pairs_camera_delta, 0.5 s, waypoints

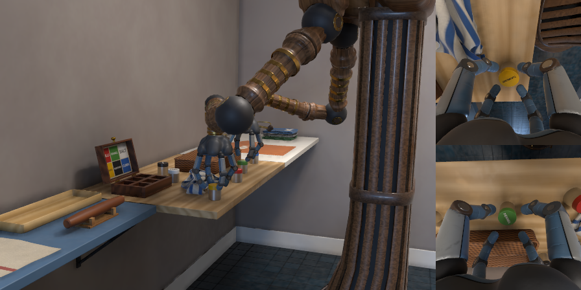R 113 46 2354, -12 97 20, -92 -3 -40, 79, tips 0 -50 179, 50 0 179, 0 49 179, -49 0 179. L -11 139 1896, -1 99 16, 92 -5 38, 62, tips 0 40 179, 41 0 179, 0 -41 179, -41 0 179. Base. Camera 494, 1 -99 -16

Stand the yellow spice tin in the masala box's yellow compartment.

R: position x=+0 y=+0 z=+0 grip=+1 thumb thumb_x=+0 thumb_y=+0 thumb_z=+0 index index_x=+0 index_y=+0 index_z=+0 middle middle_x=+0 middle_y=+1 middle_z=+0 ring ring_x=-1 ring_y=+0 ring_z=+0 | L: position x=+0 y=+8 z=+2 rotation rx=-0.1 ry=+0.0 rz=+0.0 grip=-33 thumb thumb_x=+0 thumb_y=-15 thumb_z=-3 index index_x=-18 index_y=+0 index_z=-5 middle middle_x=+0 middle_y=+19 middle_z=-4 ring ring_x=+18 ring_y=+0 ring_z=-4 | base forward=+0 left=+0 turn_left=+0.0
